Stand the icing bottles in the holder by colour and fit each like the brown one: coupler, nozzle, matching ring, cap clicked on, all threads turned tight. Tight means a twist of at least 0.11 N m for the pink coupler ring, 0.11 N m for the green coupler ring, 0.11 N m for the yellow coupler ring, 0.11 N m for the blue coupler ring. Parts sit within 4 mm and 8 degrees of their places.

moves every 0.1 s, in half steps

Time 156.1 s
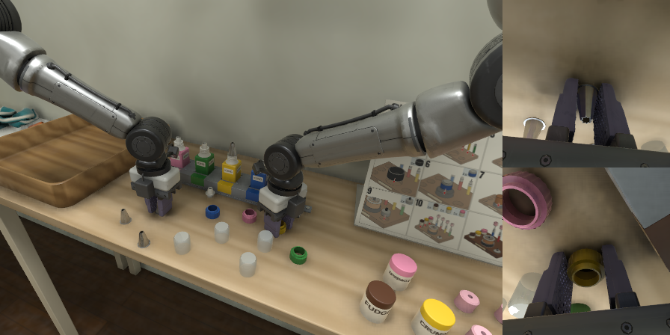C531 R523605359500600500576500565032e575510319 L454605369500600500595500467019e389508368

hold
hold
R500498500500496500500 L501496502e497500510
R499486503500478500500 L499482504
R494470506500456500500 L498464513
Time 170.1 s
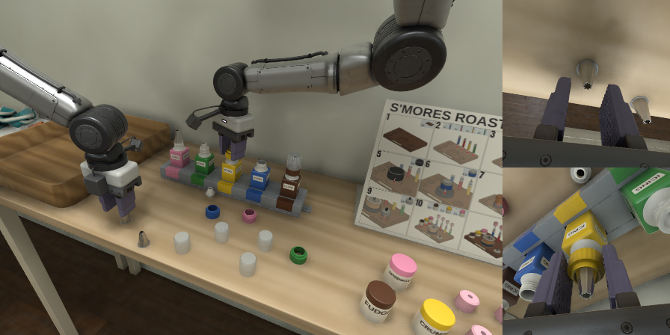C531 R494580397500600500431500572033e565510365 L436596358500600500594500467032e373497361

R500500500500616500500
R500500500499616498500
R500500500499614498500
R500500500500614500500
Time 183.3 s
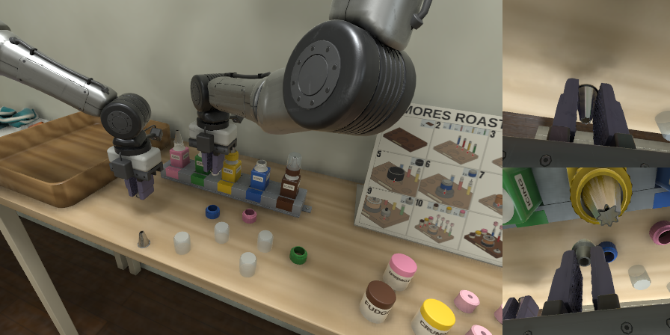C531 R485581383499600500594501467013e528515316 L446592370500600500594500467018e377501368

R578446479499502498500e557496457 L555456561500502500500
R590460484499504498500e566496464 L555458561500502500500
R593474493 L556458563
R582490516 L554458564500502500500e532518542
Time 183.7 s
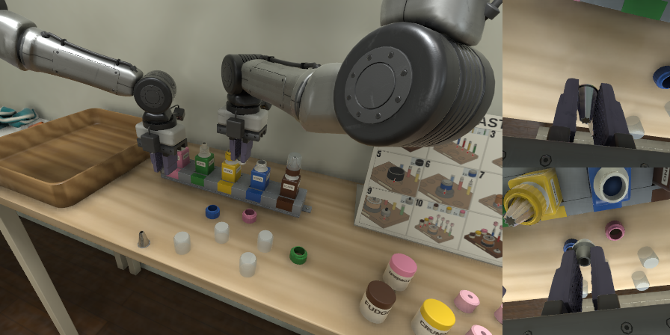C531 R502572380500600500594500465013e540514308 L457583383500600500594500466018e382505374

R563506535500502500500 L554460564e534518543
R540512541 L552460565e540518541
R521512529 L554462564
R507508514 L552468558500502500500
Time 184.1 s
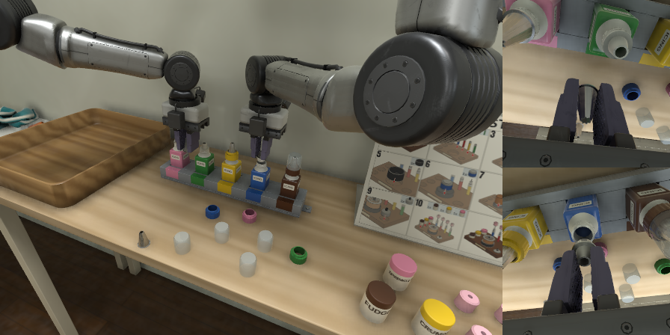C531 R511574386500600500593500464013e545515313 L468575396500600500594500465018e390508382

L546478554
L530496536
L515510518
R498500501 L504514505
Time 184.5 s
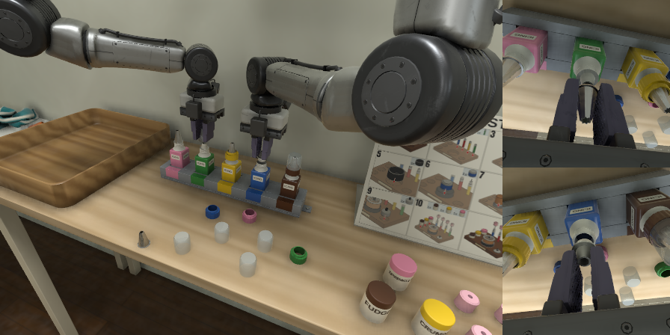C531 R511574387500600500593500464013e545515313 L474573404500600500593500464018e396511387

L503506501
hold
hold
L500504500
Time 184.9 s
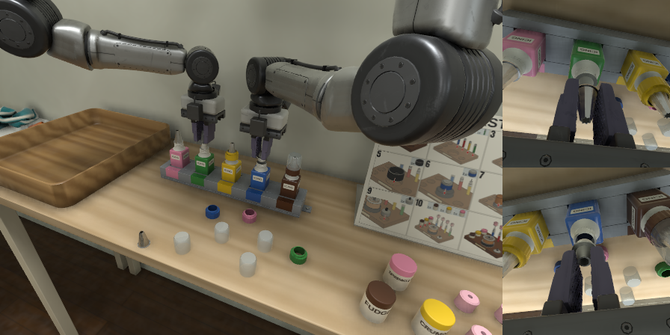C531 R511574387500600500593500464013e544515314 L475574404500600500593500464018e397511387

R503504501 L499508503
R503510501 L499514503
R503514501 L501516502
R500514500 L502516499
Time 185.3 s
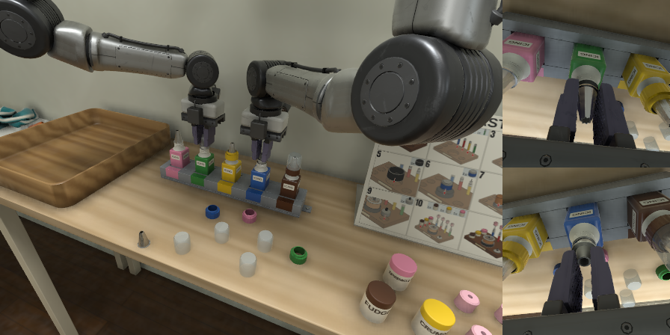C531 R512576387500600500593500464013e545515314 L475577405500600500593500464018e397511387

R500514500 L500514500
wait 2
L500500500
hold
R500502500500500500511 L499502498500500500511
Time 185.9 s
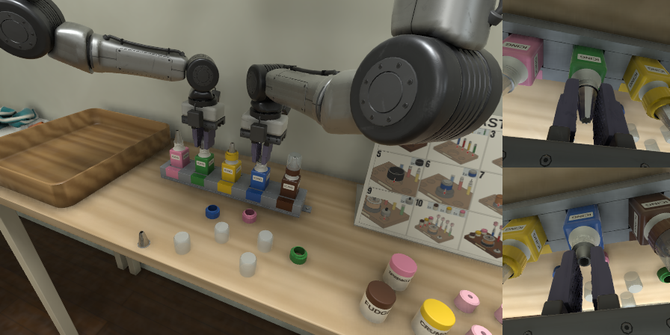C531 R512578387500600500593500464013e544515314 L475578405500600500593500464018e398511387

hold
R500500500 L500500500
hold
hold
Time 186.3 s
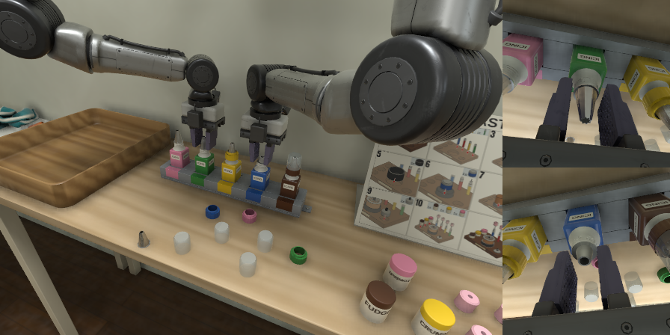C531 R512578388500600500593500464024e544515314 L475578404500600500593500464029e398511387

hold
R499498498 L499498498
R500482500 L497488491
R503462497 L491480475500500500503
R519444487 L482488447
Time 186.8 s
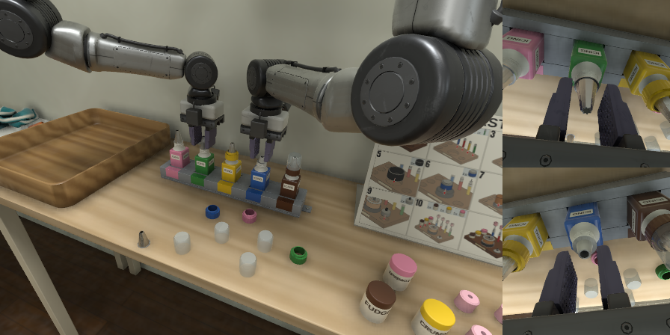C531 R512574387500600500593500464024e545515313 L474576403500600500593500464029e396511385

R539440472 L470504419e467490459
R562456453 L466518402500498500500e465488449
R578480443 L463524401e468488445
R587498438499498498500 L463528399500498500500e471486442
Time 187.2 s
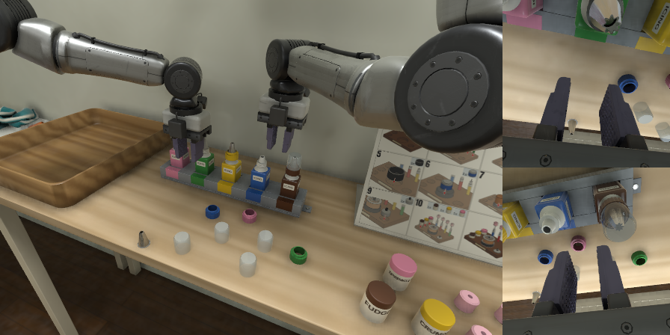C531 R523565379500600500593500464024e554511304 L468578385500600500594500465032e390509376

R587508438 L462530397e474486443
R587512438500498500500 L463530399500498500500e478484444
R587512438 L463530399e481484445
R586512436500498500500 L465530398500498500500e485484446
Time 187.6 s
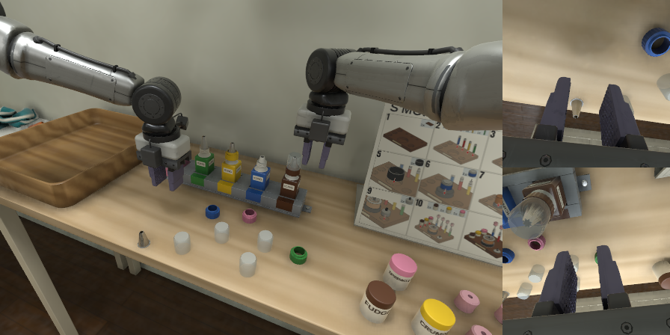C531 R540567367500600500594500465024e568502292 L460585364500600500594500466032e385506364

R584514437 L463532401
R586514436500498500500 L467536410500498500500
R587512438500498500500 L473538423
R580510443 L483534451
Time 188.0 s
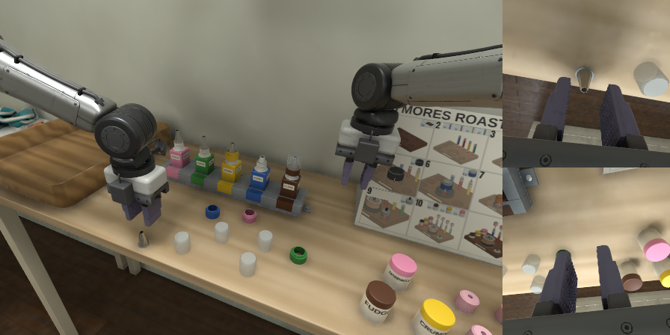C531 R558570354500600500594500467024e582490283 L453592345500600500594500467032e384503354

R570510450 L490528476
R551508465500498500500 L496518495
R534506476
R517502488
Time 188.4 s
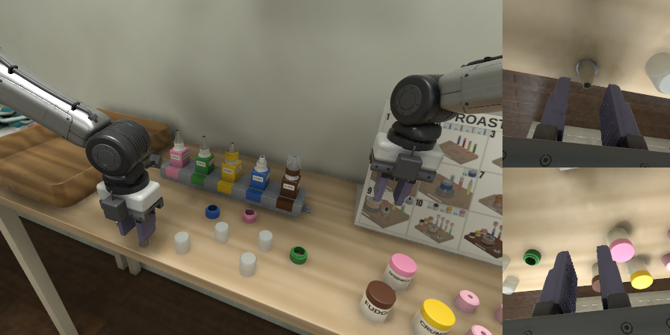C531 R569571346500600500595500468024e589481279 L452596342500600500594500467032e385503352

hold
hold
hold
L502506506
